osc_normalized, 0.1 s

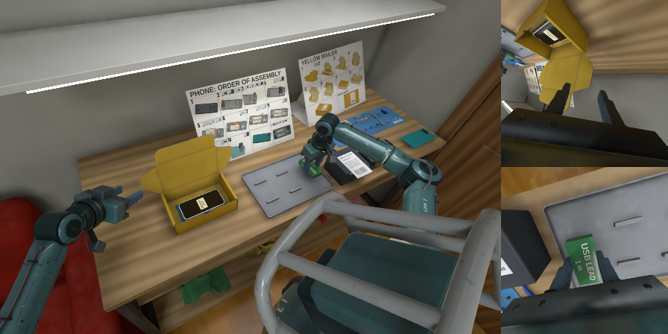R 507 -377 52, 1 0 -100, 0 100 0, 43. L 565 243 196, 59 -59 -55, 69 73 -4, 52. Base. Camera 64 186 792, 55 -36 -75, -48 -87 6

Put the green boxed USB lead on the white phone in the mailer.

[0.010, 0.084, 0.095, 0.001, -0.003, 0.062, 0.34, 0.000, 0.000, 0.000, 0.000, 0.000, 0.000, 0.06, 0.000, 0.000, 0.000]
